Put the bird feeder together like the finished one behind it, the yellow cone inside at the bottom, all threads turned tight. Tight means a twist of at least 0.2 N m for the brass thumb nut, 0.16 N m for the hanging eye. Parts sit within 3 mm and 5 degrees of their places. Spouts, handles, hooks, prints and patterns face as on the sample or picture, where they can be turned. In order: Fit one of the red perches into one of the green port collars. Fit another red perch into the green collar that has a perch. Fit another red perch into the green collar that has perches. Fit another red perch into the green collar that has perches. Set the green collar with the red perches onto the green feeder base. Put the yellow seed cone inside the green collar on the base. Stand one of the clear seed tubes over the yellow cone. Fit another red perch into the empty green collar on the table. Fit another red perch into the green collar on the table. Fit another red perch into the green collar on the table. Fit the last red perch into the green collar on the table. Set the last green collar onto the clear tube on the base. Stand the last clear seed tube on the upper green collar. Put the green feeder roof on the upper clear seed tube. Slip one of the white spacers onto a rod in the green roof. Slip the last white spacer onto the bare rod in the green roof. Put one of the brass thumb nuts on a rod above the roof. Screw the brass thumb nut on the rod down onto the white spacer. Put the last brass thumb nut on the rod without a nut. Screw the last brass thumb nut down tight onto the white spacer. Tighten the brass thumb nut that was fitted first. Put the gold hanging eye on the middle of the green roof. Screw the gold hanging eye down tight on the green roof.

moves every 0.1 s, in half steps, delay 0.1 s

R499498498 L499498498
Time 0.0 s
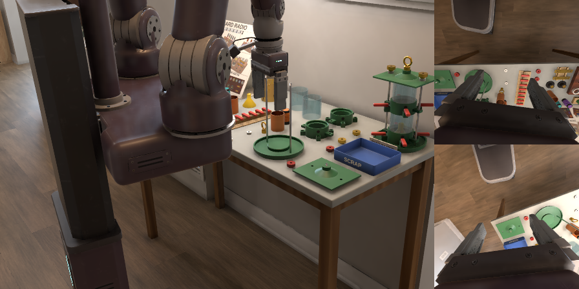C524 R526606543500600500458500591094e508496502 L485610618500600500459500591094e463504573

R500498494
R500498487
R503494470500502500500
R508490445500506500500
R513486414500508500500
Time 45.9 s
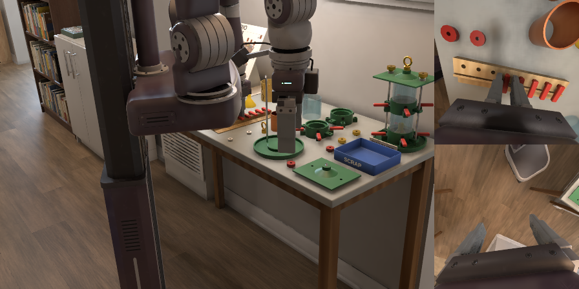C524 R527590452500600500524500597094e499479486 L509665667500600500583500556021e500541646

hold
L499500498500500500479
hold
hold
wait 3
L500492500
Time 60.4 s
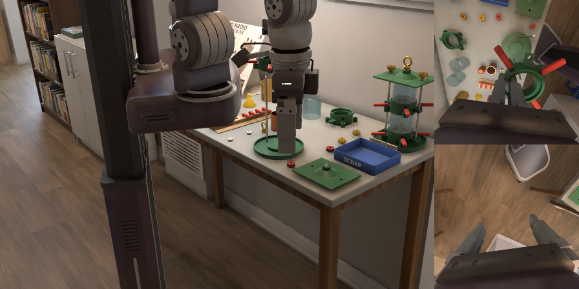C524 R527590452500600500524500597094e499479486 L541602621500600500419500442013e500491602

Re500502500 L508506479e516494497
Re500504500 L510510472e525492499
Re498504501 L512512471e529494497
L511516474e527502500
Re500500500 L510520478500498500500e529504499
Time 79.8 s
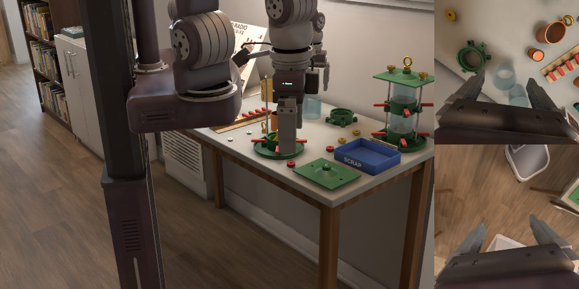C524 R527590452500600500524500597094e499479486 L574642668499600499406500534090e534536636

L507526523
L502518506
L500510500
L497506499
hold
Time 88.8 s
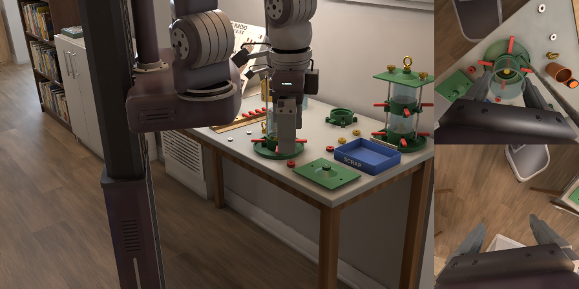C524 R527590451500600500524500597094e499479486 L538642607500600500517500599068e526516604

Re498500501 L498510501e494514500
Re500498500 L498512501e496514499
L501512502e498514501
Re499500503 L498512501e498512501
Re500498500 L498510501e498510501
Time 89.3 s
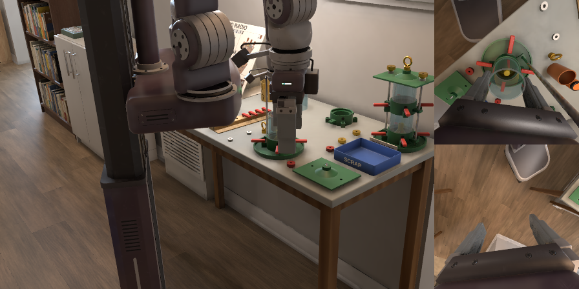C524 R527590451500600500524500597094e499479486 L539645607500600500517500599068e525519604

L498506501
L500504500
hold
hold
hold
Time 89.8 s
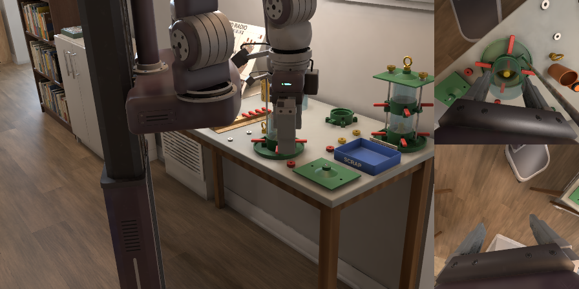C524 R527590451500600500524500597094e499479486 L538647607500600500517500599068e525521604

L498500501498500501514
L498498501
L498494501
L500486500
L497470499
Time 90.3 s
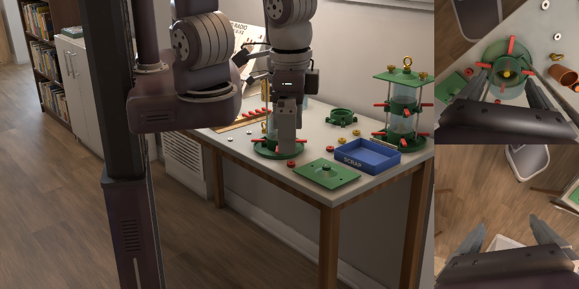C524 R527590452500600500524500597094e499479486 L538646607499600500517500599082e525520604

L498454501
L498442501
L498432501
L500422500
Re500498500 L498416501e461432489
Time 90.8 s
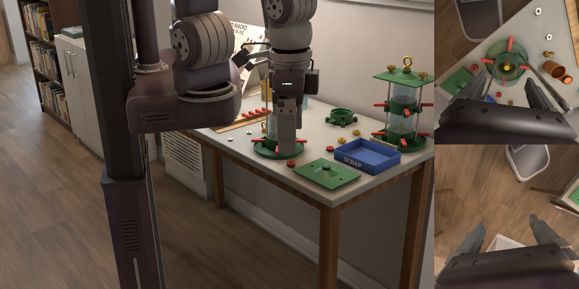C524 R527590451500600500524500597094e499479486 L538634607500600500517500599082e518510602

Re500500500 L498420501e470434492
Re500502500 L499432503e477442494
Re498504501 L500460513501506502500e490466503
L502490527500514500500e507490515
L514518546500520500500
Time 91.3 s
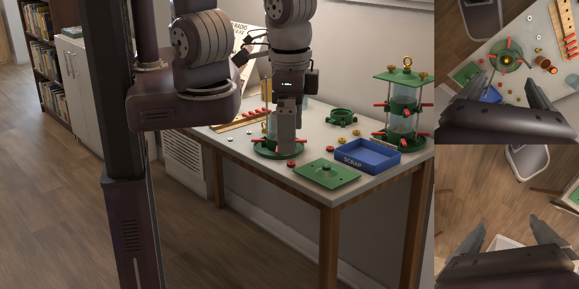C524 R527590451500600500524500597094e499479486 L538616607500600500517500598082e511495601

L524534564500522500500
L517546583500526500500
L503550596502530499500
L475552602502534499500
L451552603502536499500
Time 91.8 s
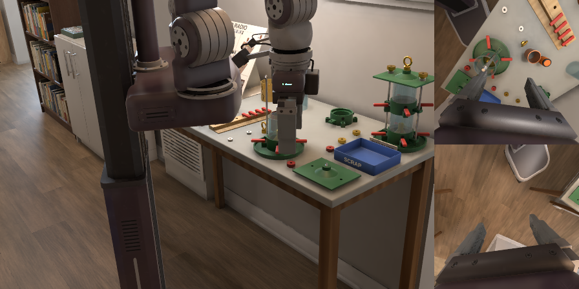C524 R527590452500600500524500597094e499479486 L542625625500600499540501592082e518503614

L436552604502538499500
L431554601502540499460
L430556599504542501460
L431560595504540501460
L440566582503538501468
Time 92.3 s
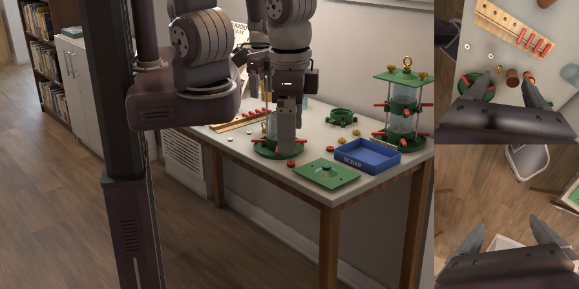C524 R527590452500600500524500597094e499479486 L527640652500600498570501572053e513516636

L450570568503534501500
L466564546503524501500
L481552525503512501500
L492536509
L498522501504502499500
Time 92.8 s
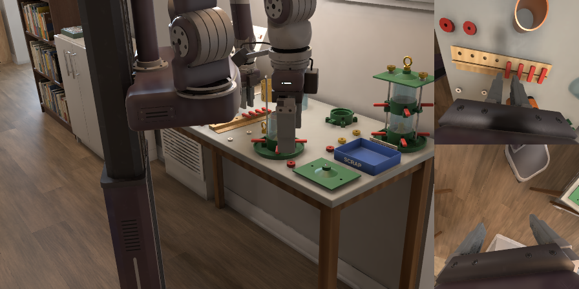C524 R527590452500600500524500597094e499479486 L517657668499600498585501552021e507532650

L499512498
L499506498
hold
hold
hold
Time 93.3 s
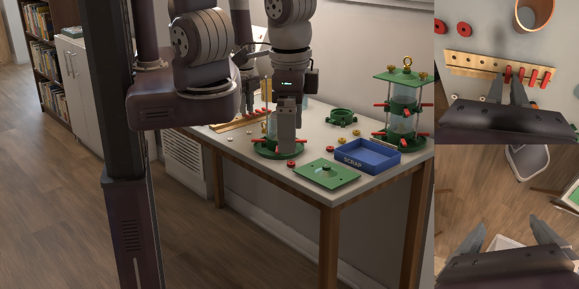C524 R527590452500600500524500597094e499479486 L516660668500600500586500551021e508536650

hold
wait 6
Re493512511 L495500506500496500500
L493502513500494500500
L493504513500494500500
L495506510500496500500
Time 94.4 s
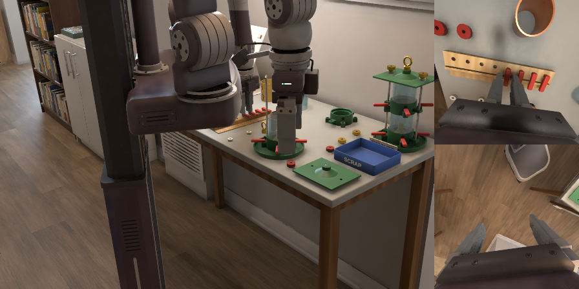C524 R527590452500600500524500597094e498481487 L516661670500600500584500554021e507537651

L497516503
L498520501
L499516498
L499508498
L499502498
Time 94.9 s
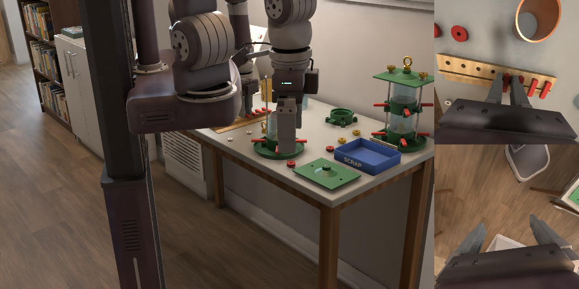C524 R527590452500600500524500597094e498481487 L515665671500600500584500555021e506540652

hold
L499498498500500500480
hold
hold
hold
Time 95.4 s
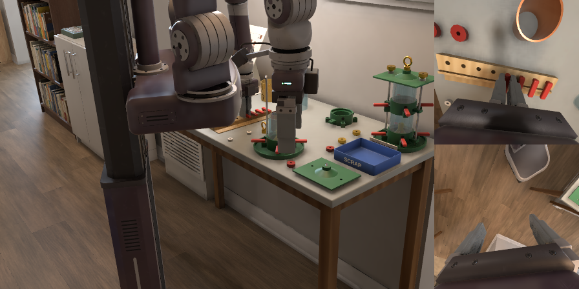C524 R527590452500600500524500597094e498481487 L515665670500600500584500555011e507541652

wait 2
L500492500
L500482500500498500500
L501458497500496500500
L506434498500490500500
L524414497500466500500
L541406498500442500500
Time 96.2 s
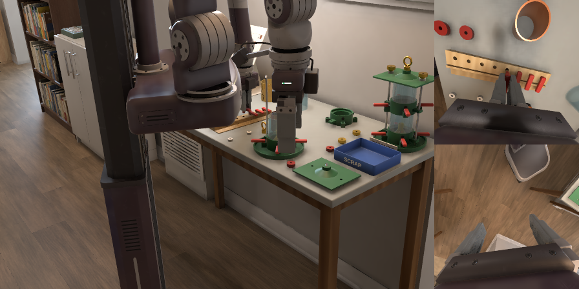C524 R527590452500600500524500597094e498481487 L516657670500600500582500558011e506533650

L549412497500436500500
L546424498499444498500
L531450499497462499500
L517474501497480499500
L507492502500492500500
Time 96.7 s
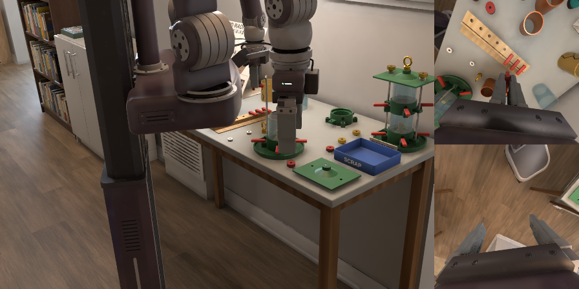C524 R527590452500600500524500597094e498481487 L526637670500600500546500589011e509518642

L502496499
hold
hold
B500501499
B499509490
